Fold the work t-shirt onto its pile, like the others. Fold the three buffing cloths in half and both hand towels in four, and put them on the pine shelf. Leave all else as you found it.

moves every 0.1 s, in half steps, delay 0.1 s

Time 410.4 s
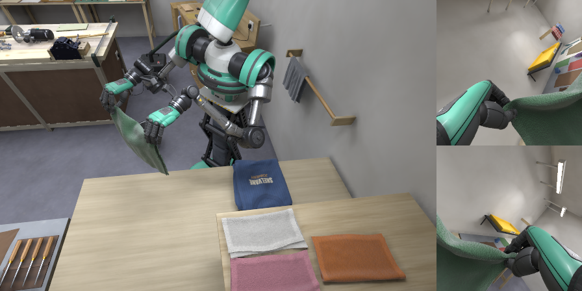C550 R396646409465583457447444436000t510537624i521550625m505553627r488555620l473548608e411677507 L440646372464583457553556563000t519459624i516443626m504449625r488454620l473452609e538672400

R498542501e513554491 L500542500e487558513
R499552498e514558496 L500552500e491564515
R499548498e510552493 L500546500e490558511
R500540500e506548491 L500540500e490550507
R501538502e505546489 L500538500e491548504
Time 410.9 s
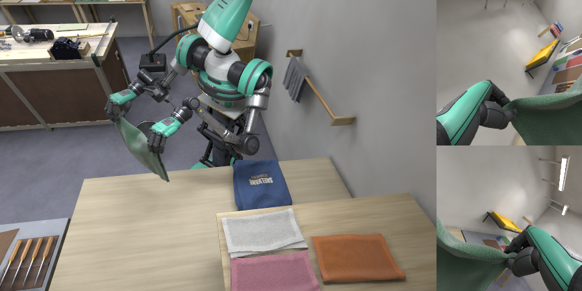C550 R396659409464583457447444436000t510537624i521550625m505553627r488555620l473548608e415692506 L440659372464583457553556563000t519459624i516443626m504449625r488454620l473452609e535688404

R500540500e504548492 L501538502e491550504
R500540500e503548491 L501540502e489550505
R500540500e505548489 L500540500e489550505
R500540500e505548489 L500540500e488550503
R500542500e503548491 L500542500e488550503
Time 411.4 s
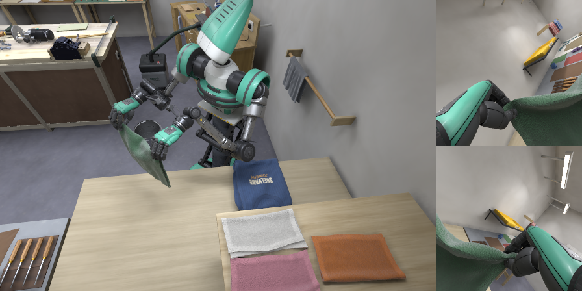C550 R396671409465583457447444436000t510537624i521550625m505553627r488555620l473548608e416705503 L440671372464583457553556563000t519459624i516443626m504449625r488454620l473452609e533702405

R500540500e503548491 L500542500e488552503
R500540500e505550489 L500542500e487552506
R501540502e506550487 L500540500e486552504
R501540502e505550485 L501536502e483552504
R501530502e503546479 L501530502e478548503
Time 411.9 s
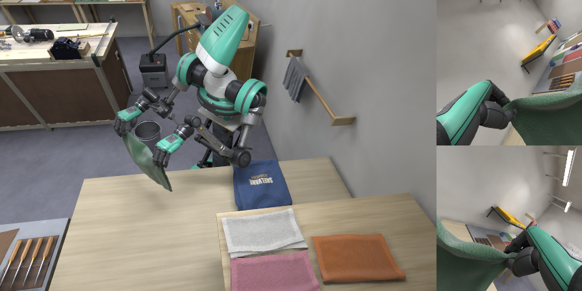C550 R396682409465583457447444436000t510537624i521550625m505553627r488555620l473548608e417719501 L440682372464583457553556563000t519459624i516443626m504449625r488454620l473452609e530717406

R501518502e503536479 L501520502e478538503
Re507518486 Le484520505
hold
hold
L501502502
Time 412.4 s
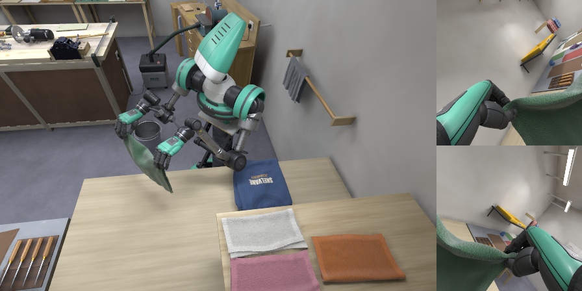C550 R396685409464583457447444437000t510537624i521550625m505553627r488555620l473548608e418727497 L440685372464583457553556563000t519459624i516443626m504449625r488454620l473452609e525725407

hold
hold
R501504490 L498504489
R501504480502502499500 L496504476500502500500
R498504468502504499500 L496504462502504499500
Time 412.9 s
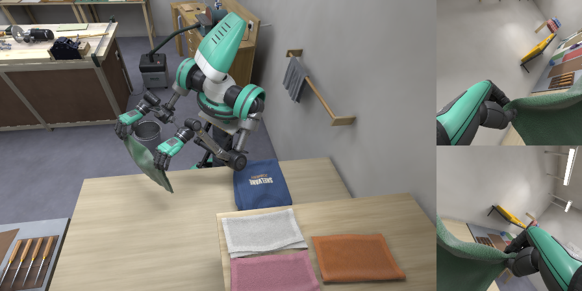C550 R396686408464583457447444437000t510537624i521550625m505553627r488555620l473548608e419727497 L440686371464583457554556563000t519459624i516443626m504449625r488454620l473452609e526724407

R495508460500506500500e492484484 L494506451502504499500
R496510457500506500500e482478488 L489510447502506499500
R493512459502506499500e489480483 L488512448
R491512461502504499500e498484479 L486512449500504500500
R493512459502504499500e495482484 L486512449500506500500
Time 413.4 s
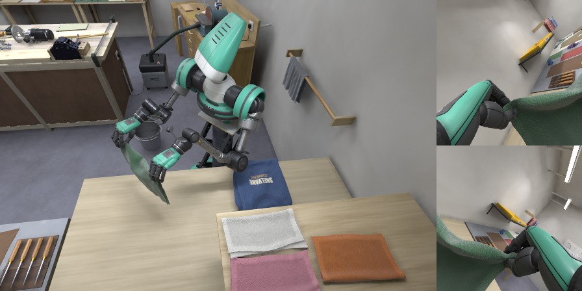C550 R394688397463584460443446438000t510537624i521550625m505553627r488555620l473548608e417722492 L437688358463584460557554562000t520459624i516443626m504450625r488454620l473452609e527722404

R491514461500506500500e485478488 L486514449502506499500
R488516463500506500500e491482487 L485516452502506499500
R484520465501506497500e501488483 L480518455500506500500
R484518465501506497500e496484486 L478516455500506500500
R484520468502506499500e489478490 L476520456502504499500
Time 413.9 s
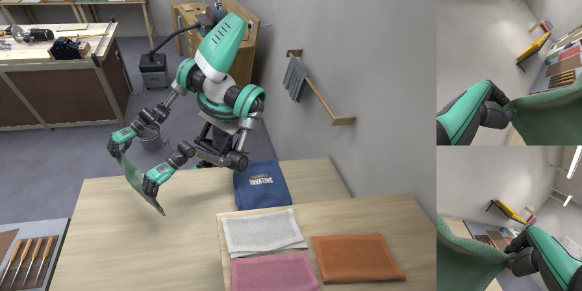C550 R391693387462585463439447441000t510537624i521550625m505553627r488555620l473548608e415718487 L433693344462585463561553559000t520459624i516443626m504450625r488454620l473452609e526719402

R481522472502506499500e493482490 L475520459502504499500
R480524473501506497500e501490490 L473522463500506500500
R480524473e495488492 L471526464500506500500
R477526477502506499500e488482496 L470528465502506499500
R474528479502506499500e494484494 L469528468502506499500
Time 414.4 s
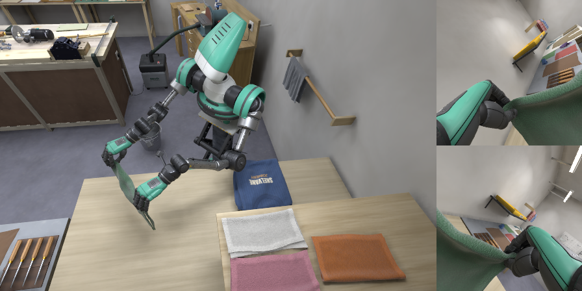C550 R386699379462586467435449443000t510537624i521549625m505553627r488555620l473548608e414713484 L425699333461586466565551556000t520459624i516443626m504450625r488454620l473452609e523715399

R475528480501506497500e500492493 L467528471502506499500
R476528482e496488493 L466528474
R473532484502504499500e490484499 L465532475501504497500e481474493
R470532486502506499500e495486496 L464532478501506497500e483466489
R470534486 L466534477e480468494
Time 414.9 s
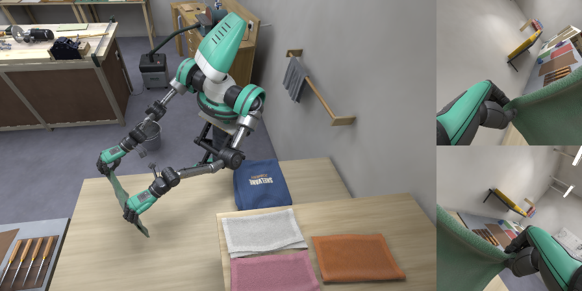C550 R378708374461587470432451446000t510537624i521549625m505553627r488555620l473548608e412709482 L416708326462587470569549554000t520459624i516443626m504450625r488454620l473452609e517708398

R472532487502504499500 L465532480500504500500e469470501
R477526494502504499500 L470526486500504500500
R483518497499504498500 L478518493
R490508499 L489508498500502500500
hold
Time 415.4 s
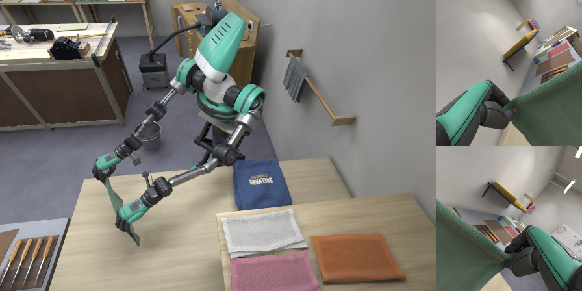C550 R372715371462588472429453448000t510537624i521549625m505553627r488555620l473548608e413708481 L408715321461588471571548552000t520459624i516443626m504450625r488454620l473452609e511701398

hold
hold
hold
hold
hold
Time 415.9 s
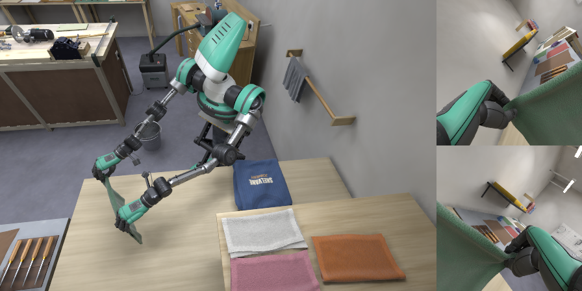C550 R372715371462588472429452448000t510537624i521549625m505553627r488555620l473548608e413708480 L408715322461588472571548552000t520459624i516443626m504450625r488454620l473452609e510700398

hold
hold
hold
hold
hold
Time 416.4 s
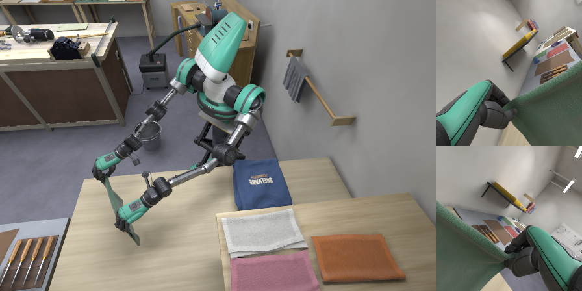C550 R372715371462588472429452448000t510537624i521549625m505553627r488555620l473548608e413708481 L408715322461588472571548552000t520459623i516443626m504450625r488454620l473452609e510700398

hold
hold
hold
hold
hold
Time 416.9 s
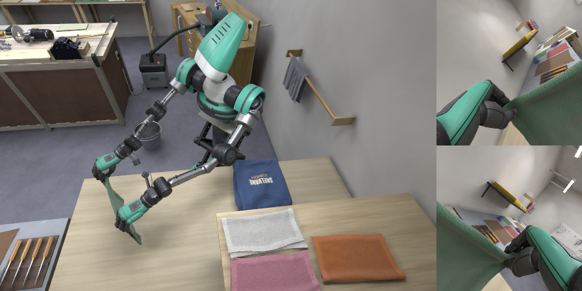C550 R372715371462588472429452448000t510537624i521549625m505553627r488555620l473548608e413708481 L408715322461588472571548552000t520459623i516443626m504450625r488454620l473452609e510700398

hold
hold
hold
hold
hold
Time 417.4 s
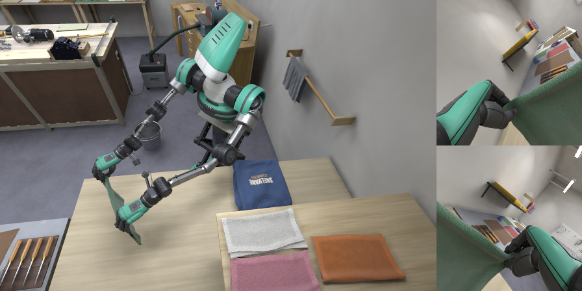C550 R372715371462588472429452448000t510537624i521549625m505553627r488555620l473548608e413708481 L408715322461588472571548552000t520459623i516443626m504450625r488454620l473452609e510700398

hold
R506510506 L507510503
R514522510501500502500 L513522508
R520534516 L522536515
R525542520 L526542519
R529546522 L530546521
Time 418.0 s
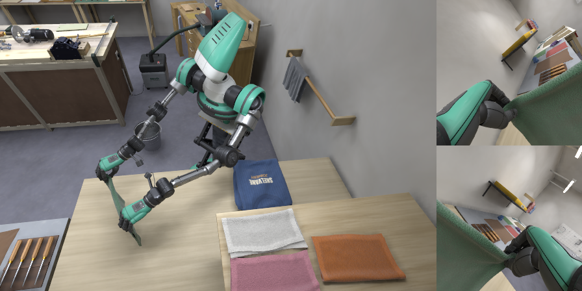C550 R375720373461588472429452448000t510537624i521549625m505553627r488555620l473548608e413711483 L411720323461588472571548552000t520459623i516443626m504450625r488454620l473452609e513705398

R530546524 L531544522
R531546525498500501500 L534544523
R533544524 L533544524500500500500
R534542523 L533544524
R534542526501500502500e503522527 L533542524
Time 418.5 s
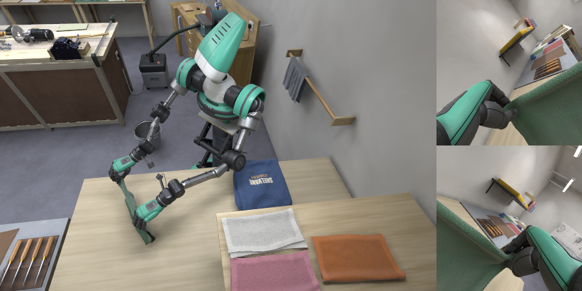C550 R383732379461587471430451448000t510537624i521549625m505553627r488555620l473548608e415720491 L419732329461588471571548552000t520459623i516443626m504450625r488454620l473452609e524718402

R534542526 L535542525498500501500
R534540526 L534540526
R535540525500500500500 L535540525
R536540526 L536540526
R536540526498500501500 L536540526501500502500
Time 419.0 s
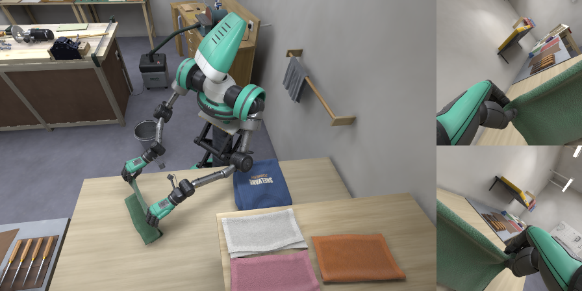C550 R392744386460587471430450448000t510537624i521549625m505553627r488555620l473548608e417726498 L429743336460587470570549551000t520459623i516443626m504450625r488454620l473452609e535728407

R536540526 L535538525499500503500
R536538526499500503500 L536540526
R536538526 L535540527
R536538526e508514523 L535538527498500501500
R536538526498500501500e508512523 L536536526
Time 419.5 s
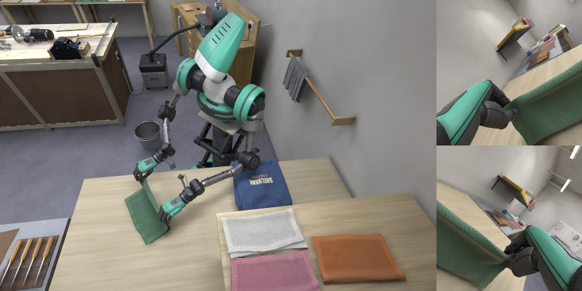C550 R402754393459586470431449449000t510537624i521549625m505553627r488555620l473548608e421732505 L439754344459586470569551551000t520459623i516443626m504450625r488454620l473452609e546734415

R538538528 L539536527498502501500
R540534529499500503500 L539536530499502503500
R540534529 L539534530499500503500
R540534529499500503500 L540532529
R540532529 L540532529498500501500
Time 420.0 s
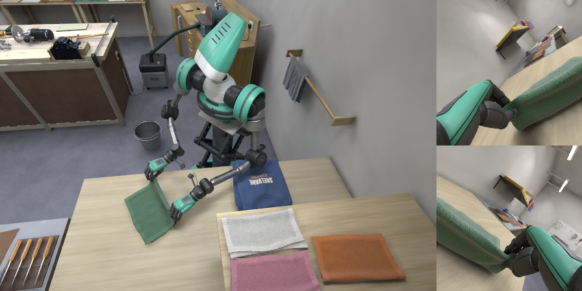C550 R412764401457585469432447449000t510537624i521549625m505553627r488555620l473548608e425736512 L449764351457585469568553550000t520459623i516443626m504450625r488454620l473452609e558738423

R541530530497500502500 L541530530498500504500
R542528532498500504500e513510520 L541528530498500504500
R541526530498500504500e511508517 L541528530
R534522523 L534522526498500501500
R525516517 L524514518
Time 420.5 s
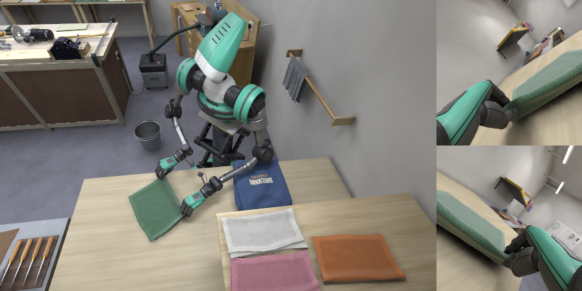C550 R424772409455583467433444451000t510537624i521549625m505553627r488555620l473548608e429739518 L460772359456583467567555550000t520459623i516443626m504450625r488454620l473452609e569740432

R514508510 L513508508498500501500
hold
hold
hold
hold
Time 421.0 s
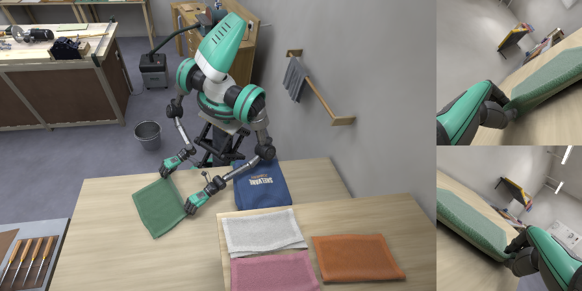C550 R427774412455583467433444451000t510537624i521549625m505553627r488555620l473548608e430740519 L464774362455583466567556549000t520459623i516443626m504450625r488454620l473452609e572740436

R500498500
L498498501
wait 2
L500500500
hold
Ri498483492 Li504519493
R501498502t508522491i499488495m500492495r500501501l499503501 L501498502502500499500t498481492i504516494m501503498r500497500l500497500
R504496502502500499500t506511497i499498498m500497497l499506501 L504496502503502498500t495493498i503508497m500498500r499493501l499494500
R508494504504500495500t505497500i499510500m499508499r500506501l499515501 L508496504504502495500t493508501i500495499m500489501r499485502l499482501
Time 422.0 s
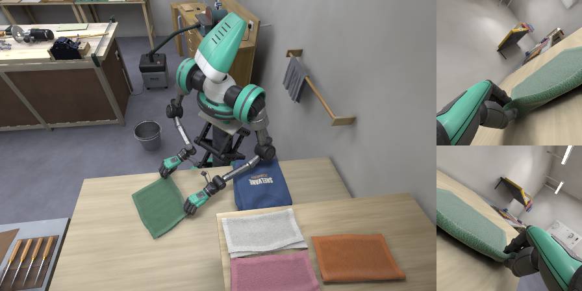C550 R427774412455583467433444451000t510537624i522549625m505553627r488555620l473549609e430740519 L464774362455583466567556549000t522459623i521443627m504450625r488453620l473452609e572740436

R511492505504502492500t506501501i500506500m500501498r500500501l500506500 L510494508506500494500t492504501i500502499m500494501r499493501l499494500
R511492505504502492500t507495501i500510499m500505498r500505501l500508500 L510494508507500493500t493509500i500497498m500491500r500492500l501492500
R511492505504500492500m500503499r500502500l501503500 L510492508506500491500t497504500i500499499m500497500r500498500l501498499
R510494508504500492500t502490500i500510499m500509499r500508500l500507500 L509492506504500492500t499508500i500493500m500493500r500492500l500493500
R508494509506500494500t499497500i500502501m500503500r500503500l500503500 L509494506506500494500t501502500i500497501m500498500r500497500l500497500
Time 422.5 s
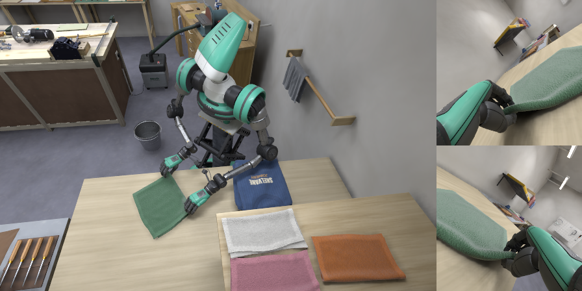C550 R430772413460587470430450449011t516534624i521561625m504560625r488560622l472562609e431741519 L466773364460587471570549551013t514467624i521440625m504439625r487440621l473438609e574738434

R510494508506500494500t498494500i500505501m500506501r500507500l500507500 L510494508507500493500t501506500i500493501m500494500r500493500l500493500
R510494508504500492500i500502501m500503501r500504500 L510492508504500492500t501501500i500498500m500498500r500498500l500497500
R509492506504500492500t499491500i500508500m500508500r500509500l500510500 L509492506504500492500t500507500i500493500m500493500r500493500l500493500
R509492506506500494500t500498500i500501500m500501500r500501500l500502500 L509492506506500494500t500502500i500499500m500499500r500499500l500498500
R509490506504500495500t500495500i500505500m500505500r500505500l500505500 L509490506504502495500t500507500i500494500m500494500r500494500l500494500
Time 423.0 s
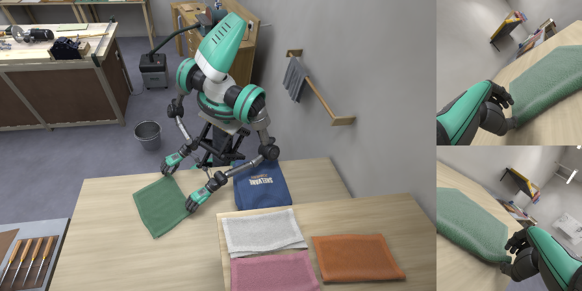C550 R432771416466590475427457447028t515525624i521569626m504568625r488569622l473571610e432741520 L469771366466591476573542554025t515473624i521433626m504433625r487432621l472431609e576737433

R509490506504500495500t500498500i500501500m500502500r500501500l500501500 L509492506503502493500t500502500i500499500m500499500r500499500l500498500
R509490506504500495500t500493500i500507500m500508500r500508500l500507500 L509490506503500493500t500507500i500493500m500493500r500493500l500493500
R508490504504500495500t500498500i500501500m500501500r500501500l500501500 L509490506504500495500t500501500i500498500m500499500r500498500l500499500
R505492504504500495500t500494500i500506500m500505500r500506500l500506500 L506492506504500495500t500506500i500494500m500494500r500494500l500494500
R505494504502500496500m500504500 L504494502t500506500i500495500m500495500r500495500l500495500
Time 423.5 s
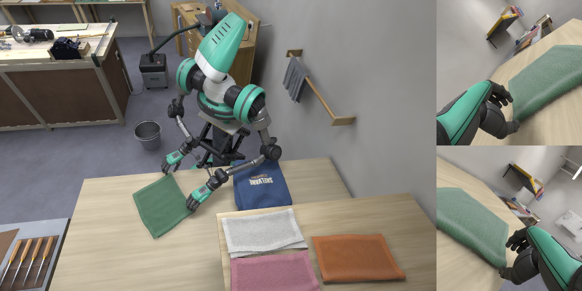C550 R435769417470593478425463445041t515519624i521575626m504575625r488576622l473577610e432741520 L471769368471593479576536555039t515480624i521426626m504426626r487425622l473423610e578735431

hold
Ri500502500
hold
hold
R494492499501498497500t500499500r500501500l500501500 L498490504503498498500i500499500m500499500r500499500l500499500
R486482497504494495500t500498500i500501500m500501500r500502500l500502500 L494482506505494497500t501501500i500498500m500498500r500498500
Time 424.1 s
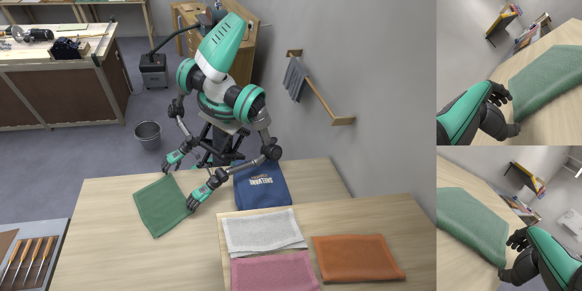C550 R436768418472594479424465445049t515515624i521579626m504579625r488579622l473581610e433741520 L472768368472594480576535555050t514486624i521421626m504421626r487421622l473418610e579735431

R477472498504492492500e472488501 L489472509507492496500l500499500
R473466499505490489500t500498500i500502500m500502500r500502500l500502500 L485466514508490495500t500502500i500498500m500498500r500498500l500498500
R469466496505488489500 L484466520509488492500
R466468496507486488500t500498500i500502500m500502500r500502500 L484468523511486491500t500502500r500498500
R463472498506484487500r500501500 L480474528512486492500i500499500m500499500
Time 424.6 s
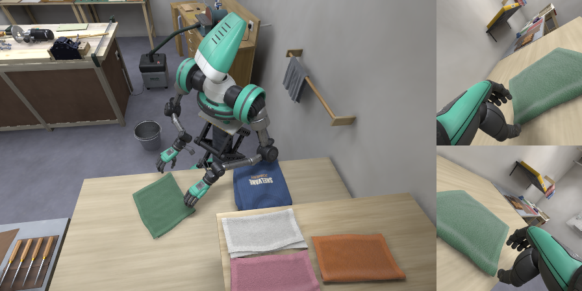C550 R430761417480596481427473437053t514513624i521581626m504581625r488582622l473584610e426738521 L469761371478596484573527563054t515488624i521419626m504419626r487418622l473416610e573737430

R460476497506482487500 L476480530512484492500
R458482499507480488500 L476484533512482492500
R460488500508478490500 L478488536511480495500
R462490501508478490500 L479490538511480495500
R466492503506480491500 L479490538509480496500
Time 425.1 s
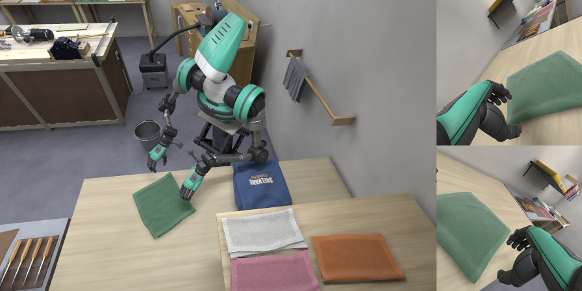C550 R420756417494599486437485424056t514511624i521582626m504582625r488583622l473585610e417733523 L464756380486599493562515577056t515489624i521418626m504418626r487417621l473416610e560742432

R466494503506482491500 L479494538509482496500
R468496502504484492500 L479498538509484496500
R475496502504486495500 L485498532507488496500
R482498502502490496500 L489498524505490497500
R491498501
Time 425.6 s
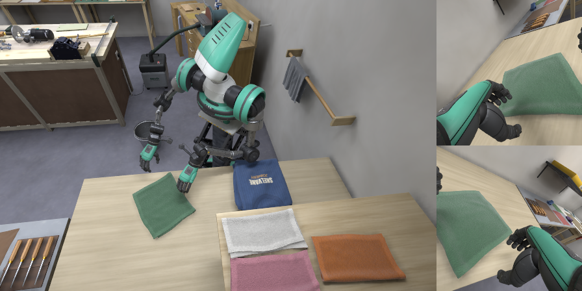C550 R412755417503600491450494413056t514511624i521582626m504582625r488583622l473585610e411727526 L458754390490599499550506587056t515489624i521418626m504418626r487417621l473416610e549744436

hold
L500500500
L500500500
hold
B501496504
B503490511
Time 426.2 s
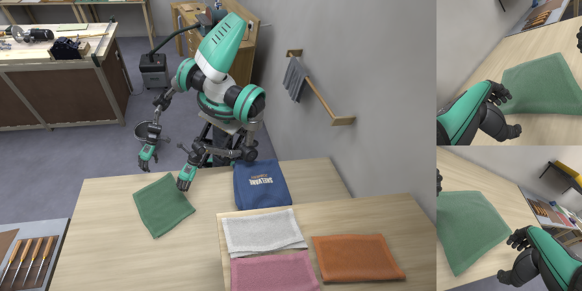C550 R410754417505600491452495413056t514511624i521582626m504582625r488583622l473585610e410727526 L458754392491600500548505588056t515489624i521418626m504418626r487417621l473416610e547745437

B505483520
B506476528
B508468536
B511462543
B513457550
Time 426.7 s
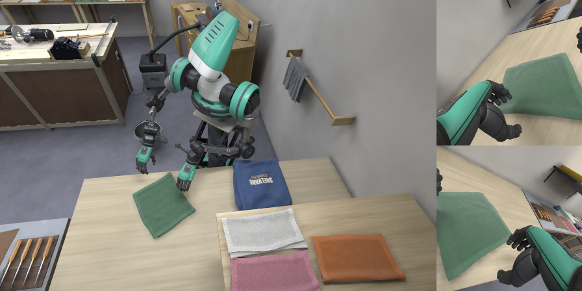C550 R408754414505600492459495409056t514511624i521582626m504582625r488583622l473585610e397727522 L457754392490600499540505592056t515489624i521418626m504418626r487417621l473416610e542745445

R497502499502500499500 B514451556
B516446562
B518442567
B519439571
B520436575
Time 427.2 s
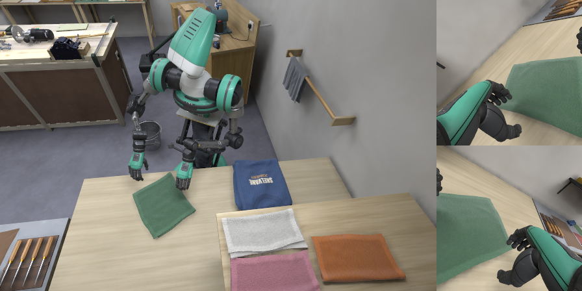C550 R401754403507600494480495402056t514511624i521582626m504582625r488583622l473585610e368727506 L454754393491600497519505598056t515489624i521418626m504418626r487417621l473416610e525745463

B521434577
B522432578
B522432579
B522432579
B521433578
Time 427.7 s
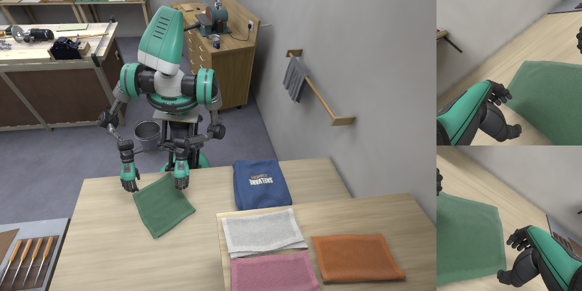C550 R396754387508600496509495401056t514511624i521582626m504582625r488583622l473585610e335727476 L450754392492600494490505599056t515489624i521418626m504418626r487417621l473416610e498745480

B520435576
B519438572
B519441568
B517445564
B515450559
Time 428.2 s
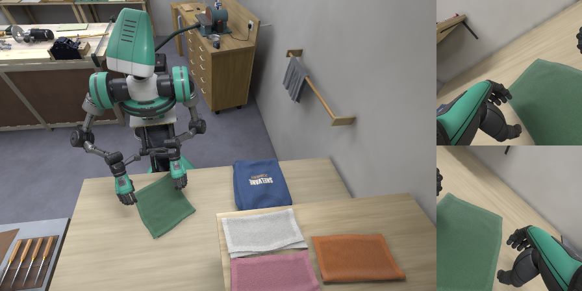C550 R396754371509600499537495407056t514511624i521582626m504582625r488583622l473585610e312727439 L446754390494600493463505593056t515489624i521418626m504418626r487417621l473416610e468745488

B513455552
B512460545
B509466539
B507473531
B505480523
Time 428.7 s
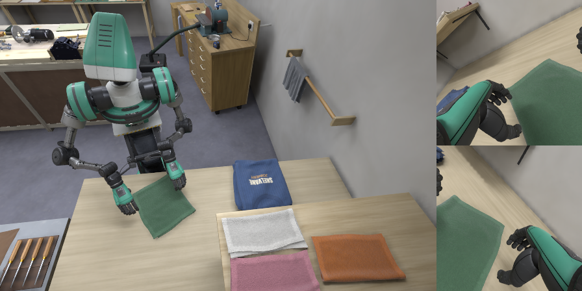C550 R399755360509600501554495416056t514511624i521582626m504582625r488583622l473585610e304727411 L444754389496600492446505584056t515489624i521418626m504418626r487417621l473416610e447745489

B504487515
hold
hold
hold
hold
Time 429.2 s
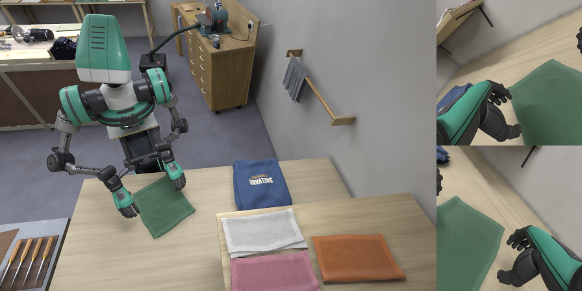C550 R400755357509600501558495418056t514511624i521582626m504582625r488583622l473585610e303727404 L444754388496600492442505581056t515489624i521418626m504418626r487417621l473416610e442745489

hold
hold
hold
hold
R506506501 L503506501
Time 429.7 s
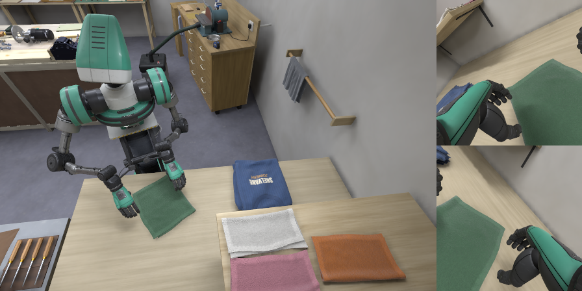C550 R400755357509600501558495418056t514511624i521582626m504582625r488583622l473585610e302727404 L444754388496600492442505581056t515489624i521418626m504418626r487417621l473416610e442745489

R513514501l500501500 L506514498l500499500
R519524500502498499500 L509524496501500502500
R523532499i500501500m500501500r500501500 L512532497499498503500t500501500i500499500m500499500
R523536499502498499500 L512536497499498503500
R520538501503498501500 L512538497
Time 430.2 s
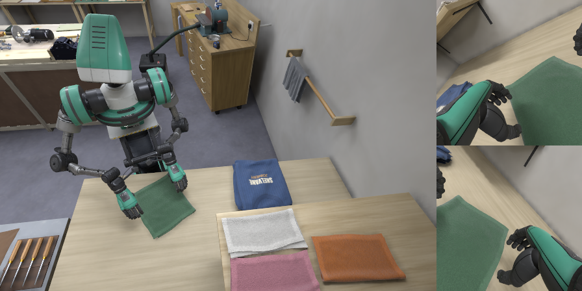C550 R404760357510600502558496419056t514511624i521582626m504582625r488583622l473586610e306728404 L446759388495600492441504581056t515489624i521418626m504418626r487417621l473415610e442745490

R514538500 L509540496
R512538500 L508542497499498503500
R507540500502500499500 L506542498
R504538499 L504540499501500502500
R504530499500500500500 L503532498
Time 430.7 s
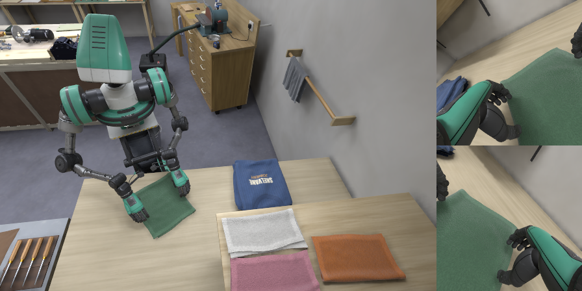C550 R408770357509599504559498419057t514511624i521583626m504583625r488584622l473586610e309731406 L448771387493599492440503580057t515489624i521417626m504417625r487417621l473415610e442745493

R502520499 L502524499
R500510500
L498504501
hold
L500500500
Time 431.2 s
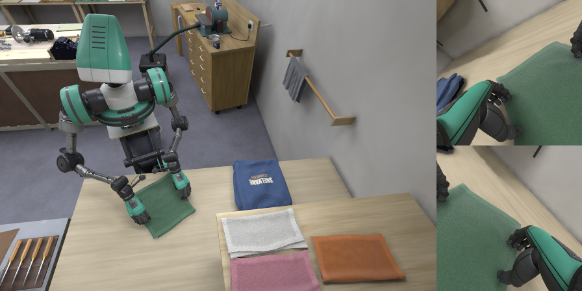C550 R409775357509599504559498419057t514511624i521583626m504583625r488584622l473586610e310732407 L449776387493599492441502580057t515489624i521417626m504417625r487417621l473415610e442745494

R500500500
R500504500 L500502500
R500506500 L500506500
R500506500 L500508500
R501508502t501499500 L500508500
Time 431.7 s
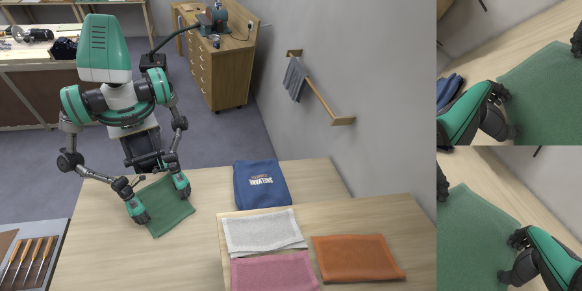C550 R409776357509599504559498419057t514511624i521583626m504583625r488584622l473586610e310732407 L449777387493599492441502581057t515489624i521417626m504417625r487417621l473415610e441745494

R501508502 L500508500
R500508500
R500508500
R500508500
Rt501499500 L500508500
hold
Li499500500
R501508502t502499500
Ri499501500 Li499500499
hold
Rt501501500i500498500m500498500r500498500l500499500 Lt501498500i500502500m500502500r500502500l500502500
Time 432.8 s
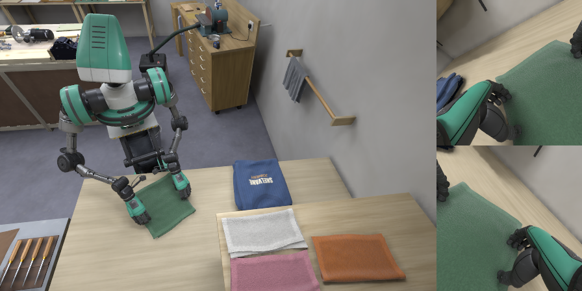C550 R409777357509599504559498419057t514511624i521583625m504583625r488584622l473586610e311732408 L449777387493599492441502581057t515489624i521417625m504417625r487417621l473415610e441745494

R500508500t501506500i500497500r500494500l500494500 Lt501493500i500503501r500506500l500506500
Rt501512500i500494500m500497500 Lt501487499i500507500m500504500
Rt502516499i500493500m500496500r500496500 Lt501482498i500508499m500505499
R500510500t501517498i500492499m500495499r500497500l500497500 Lt501482497i500509499m500506499r500503500l500503500
Rt501515497i500491498m500494499r500495500l500495500 Lt500488498i500507499m500507499r500505500l500505500
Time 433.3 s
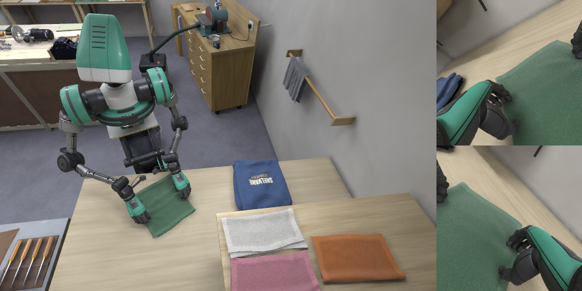C550 R409777357509599504559498420042t516521624i521578626m504579625r488578622l473580610e311732408 L449778387493599492441502580039t516477623i520424625m504421625r487423622l473421610e441745494

R500508500t500508499i500493499m500495500r500494500l500494500 Lt500496500r500506500l500506500
Rt500501500i500496500r500494500l500495500 L500506500t499501501i500503500m500504501r500506500l500506500
Rt499497502m500498501r500495500l500496500 L498508501t499504501i500501501r500505500
R498508501t499496501m500498500l500496500 L498508501m500502501l500503500
R498510501t499495501i500499500r500498500 Lt499504501m500502500r500502500l500502500
